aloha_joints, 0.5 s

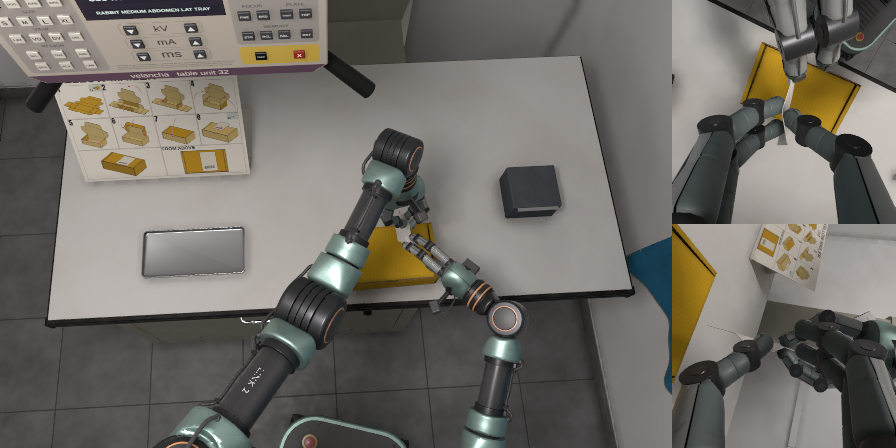R joints 7 -3 100 64 -65 -74, 570 -27 1051, 51 83 -23, -2 27 96, 19, tips 0 -18 145, 12 17 147, -12 18 146. L joints 62 -19 39 5 -107 -34, 621 -1 1051, -16 -20 -97, -61 79 -6, 0, tips 0 7 145, 12 -7 146, -12 -6 146. Torso joints 811. Base. Camera 171 57 2234, 33 7 -94, 22 -98 1
[1.079, -0.333, 0.680, 0.091, -1.872, -0.594, 0.00, 0.000, 0.007, 0.145, 0.012, -0.007, 0.146, -0.012, -0.006, 0.146, 0.116, -0.055, 1.741, 1.111, -1.140, -1.291, 0.15, 0.000, -0.018, 0.145, 0.012, 0.017, 0.147, -0.012, 0.018, 0.146, 0.811, 0.000, 0.000, 0.000]

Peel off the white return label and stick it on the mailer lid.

[1.086, -0.332, 0.668, 0.093, -1.866, -0.594, 0.00, 0.000, 0.004, 0.144, 0.012, -0.004, 0.145, -0.012, -0.004, 0.145, 0.115, -0.054, 1.742, 1.111, -1.140, -1.290, 0.15, 0.000, -0.019, 0.146, 0.012, 0.017, 0.147, -0.012, 0.017, 0.146, 0.811, 0.000, 0.000, 0.000]
